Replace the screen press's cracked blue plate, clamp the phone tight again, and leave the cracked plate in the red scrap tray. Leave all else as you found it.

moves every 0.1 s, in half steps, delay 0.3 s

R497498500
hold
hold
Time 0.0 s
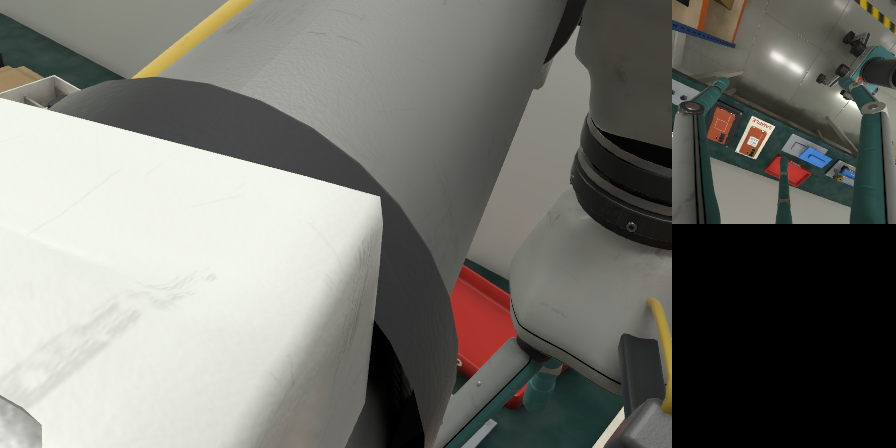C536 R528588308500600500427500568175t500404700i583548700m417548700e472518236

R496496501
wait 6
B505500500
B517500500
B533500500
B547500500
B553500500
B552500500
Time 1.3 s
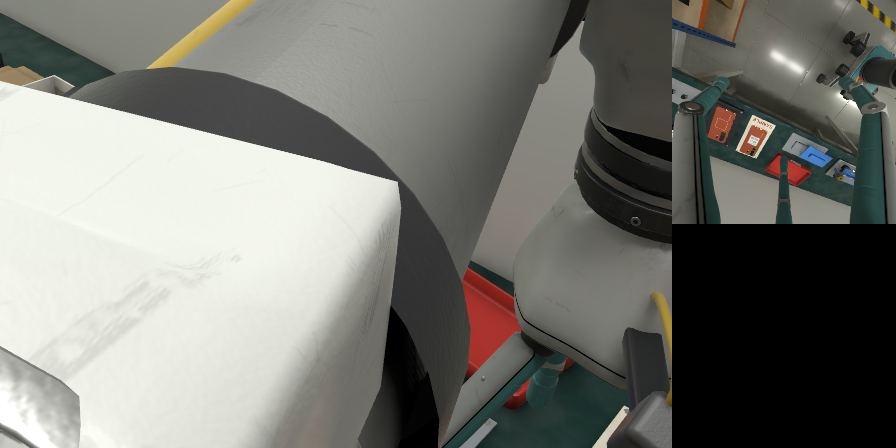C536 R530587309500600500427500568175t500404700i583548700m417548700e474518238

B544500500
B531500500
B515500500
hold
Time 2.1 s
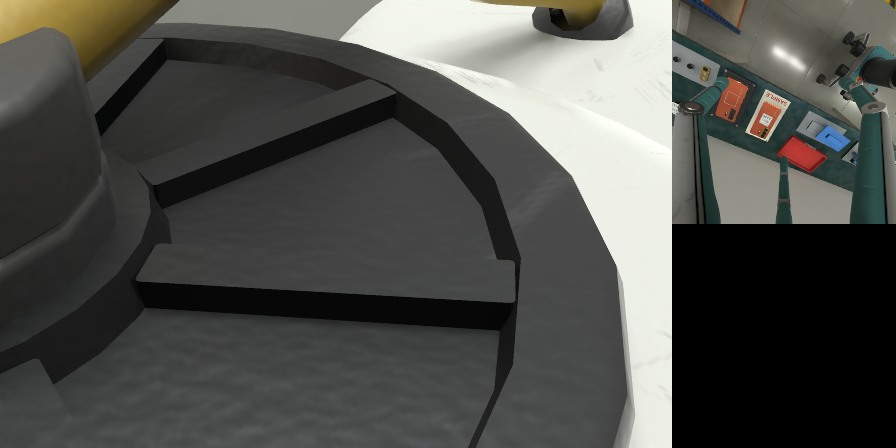C536 R551588332500600500427500568175t500404700i583548700m417548700e493517259

hold
hold
R484498518500504500500t500505500i496498500m504498500
R471498541500510500500t500510500i491495500m509495500
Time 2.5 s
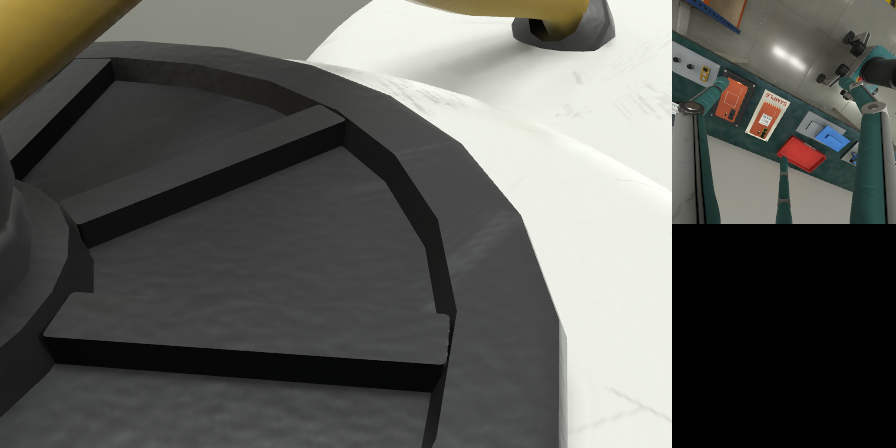C536 R550588332500600500427500568175t500404700i583548700m417548700e493518259

R452500568500518500500t500512500i490494500m510494500
R438502590500522500500t500511500i491495500m509495500
R427504604500526500500t500511500i491495500m509495500
R420506612500528500500t500511500i491495500m509495500
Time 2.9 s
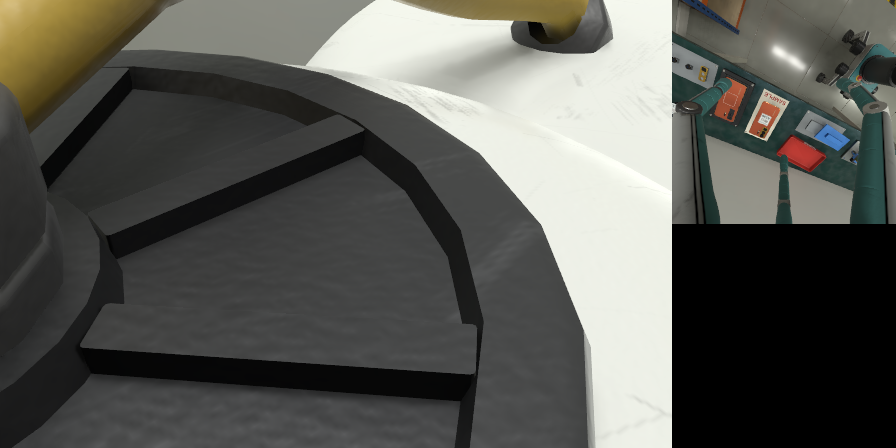C536 R548588335500600500429500570162t500412700i576544700m424544700e495518260

R418508616500530500500t500511500i491495500m509495500
R418512618500530500500t500511500i491494500m509494500
R418514618500532500500t500511500i491494500m509494500
R418516618501532502500t500511500i490494500m510495500
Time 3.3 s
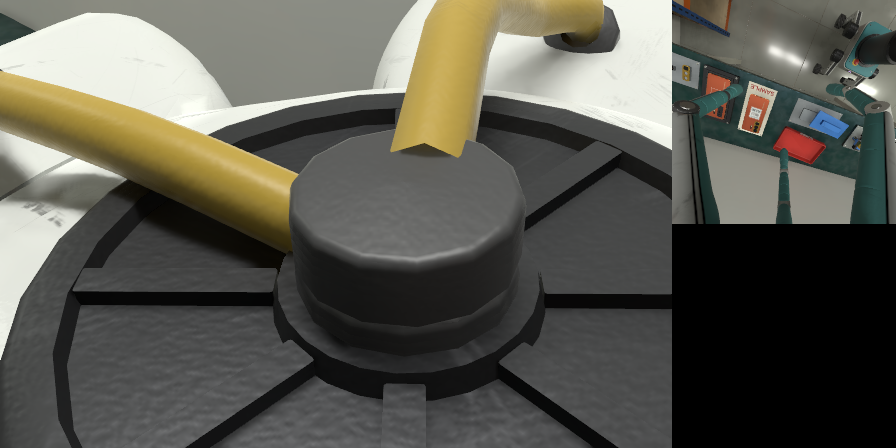C536 R538589349500600500438500579137t500426700i565538700m435538700e501522266

R416520617501532502500t500511500i490495500m510495500
R416524617503530500500t500511500i490495500m510495500e555546602
R418528616502530499500t500512500i490494500m510494500
R418530616502530499500t500512492i490494498m510494498
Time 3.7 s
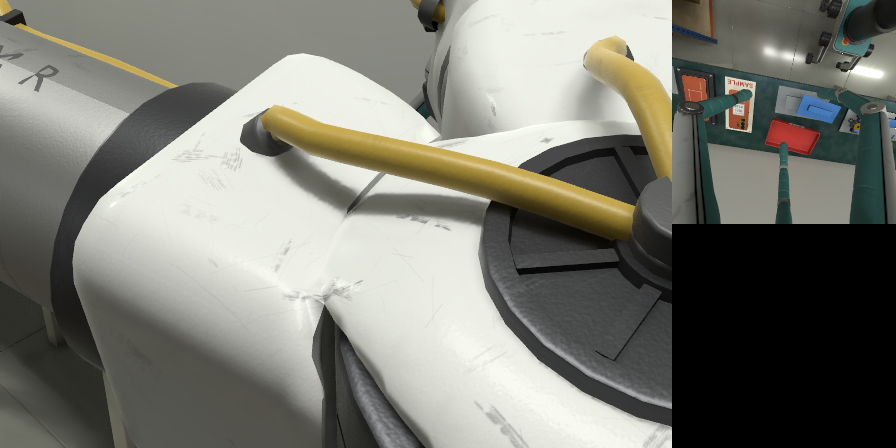C536 R525591368500600499453501588108t500441700i553530700m447530700e513530279

R418534613500532500500t500512481i490494488m510494488
R420538614500532500500t500512470i490494477m510494478
R420544612500532500500t500510478i490494472m510494472
R422550610502530499500t500504490i497499487m503498487
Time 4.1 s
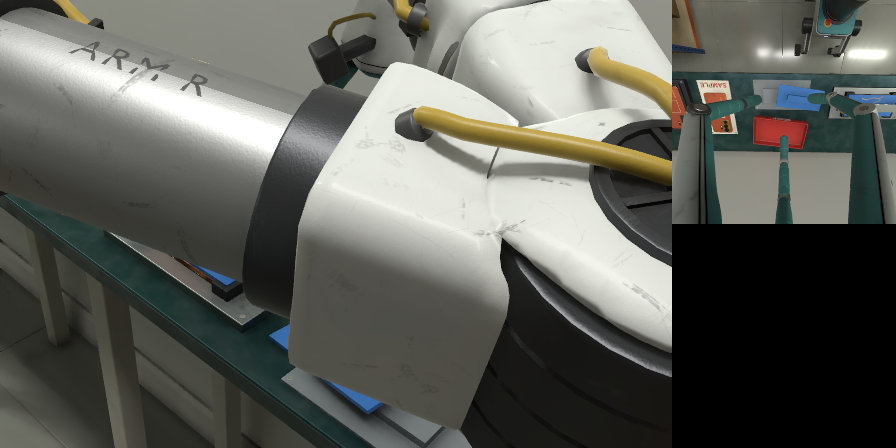C536 R512596387500600500469500595076t500458697i539523699m460523699e522538298

R422556608503530500500t500502498i498499492m502499491
R425560605503530500500t500502499i498499496m502499496
R427562601503530500500t500508496i490494493m510494493
R432562595500528500500t500501499i498499499m502499499
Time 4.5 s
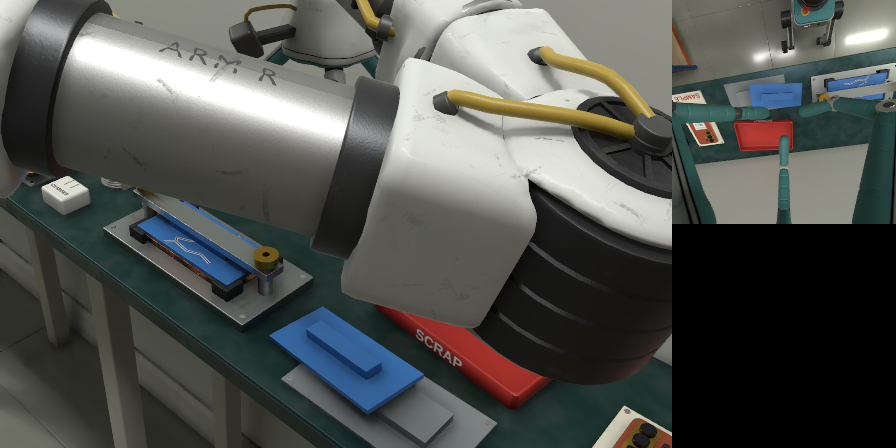C536 R500603406500600499486501599046t500472668i526515671m474515671e526548321

R439560584500526500500t500497501i502501501m498501501
R447556572502522499500
R458548556502518499500t500498501i502501501
R467538542503514500500
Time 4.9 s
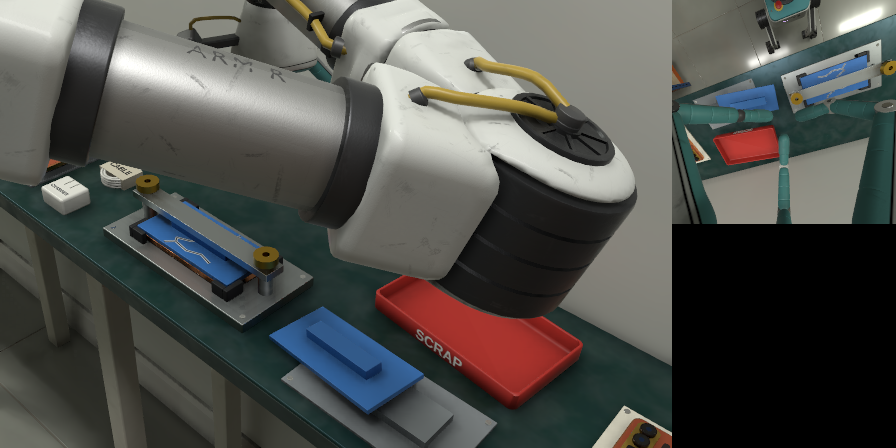C536 R488613423500600499503501600033t500477665i520511665m480511665e524558341

R478522527503510500500
hold
hold
hold
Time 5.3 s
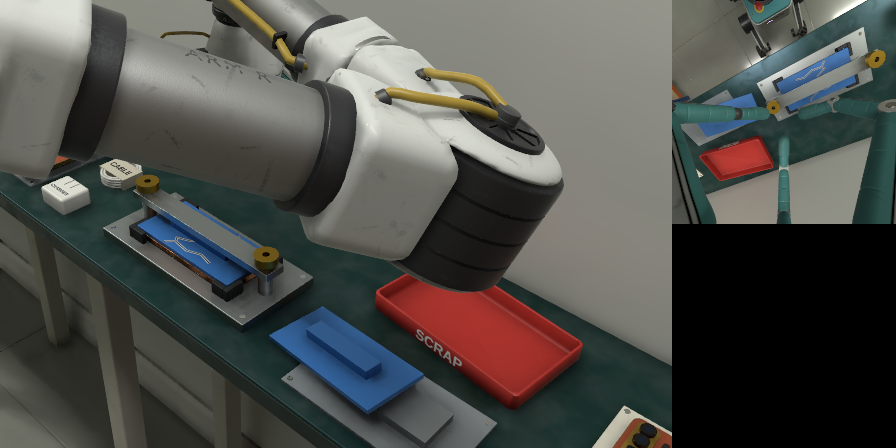C536 R481622433500600499514501599042t500472667i524514667m476514667e520565352

hold
hold
hold
R494496499
hold
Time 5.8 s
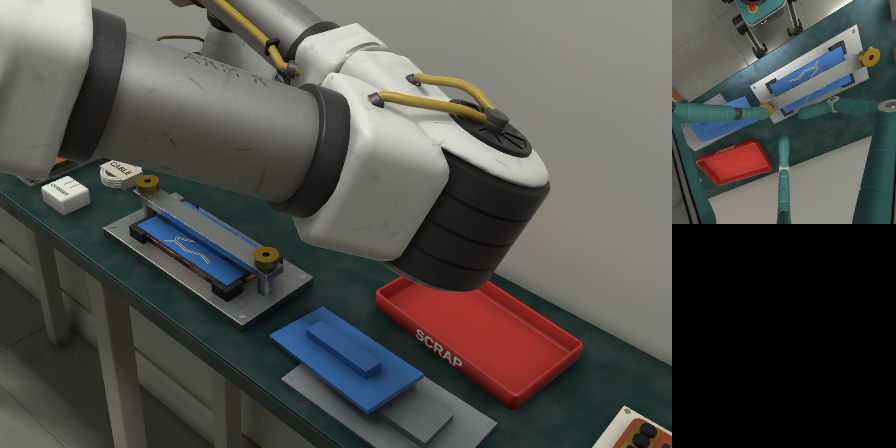C536 R480624435500600500517500599042t500472667i524514667m476514667e519566354

hold
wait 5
R502508496500536500500
R508520491500574500500e495516481
R513528487500604500500
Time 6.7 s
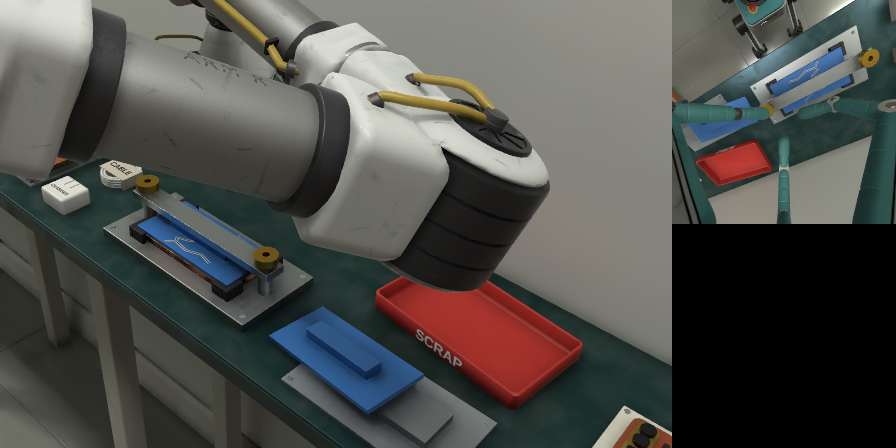C536 R479623435500600500517500599042t500472667i524514667m476514667e519566354

R514530486500614500500
R512532486500618500500e498516471
R513532487500618500500e502508473
R513532487499620498500e499512473
